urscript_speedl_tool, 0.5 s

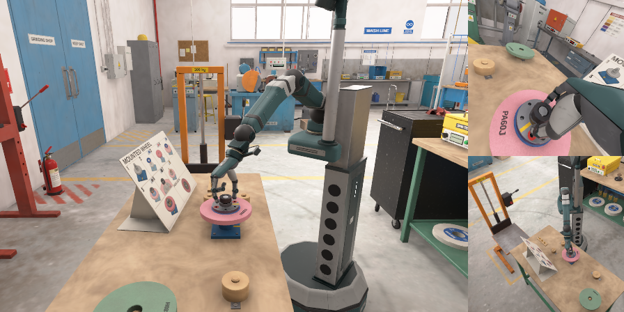R -30 448 917, 12 96 -27, -89 -1 -46, 31, tips 15 15 124, 15 79 125, 7 43 74. Base. Camera 572, 0 31 95, 100 0 0

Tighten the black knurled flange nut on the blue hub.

speedl(in_tool([0.003, 0.000, 0.003, -0.04, -1.05, -1.46]), a=5)
rq_move(172)
set_thumb([0.000, 0.000, 0.000])
set_index([0.000, 0.000, 0.000])
set_middle([0.000, 0.000, 0.000])
set_base([0.000, 0.000, 0.000])
